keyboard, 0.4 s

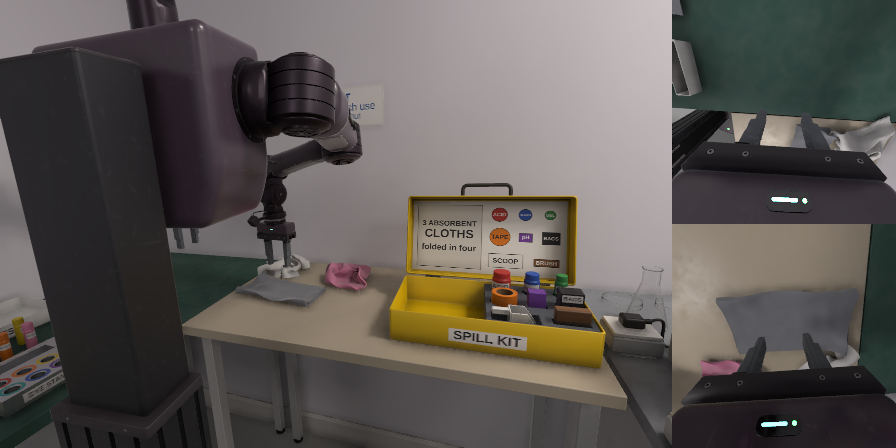R -193 342 1045, 0 100 0, -89 0 46, 52. L -465 268 1053, 0 100 0, 36 0 93, 50. Base. Camera 450, -1 22 98, 100 5 0

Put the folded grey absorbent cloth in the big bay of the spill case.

R> a6 f44 w8 q2
